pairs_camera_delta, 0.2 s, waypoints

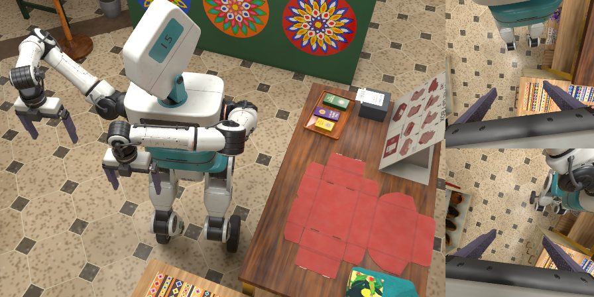R -554 -39 1379, 2 62 78, 99 10 -10, 128. L -272 123 1326, 2 62 78, 99 10 -10, 128. Base. Camera 2233, -2 -62 -78

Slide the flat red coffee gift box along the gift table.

R: position x=+1 y=+0 z=+0 | L: position x=+1 y=+0 z=+0 | base forward=+2 left=+0 turn_left=+3.3
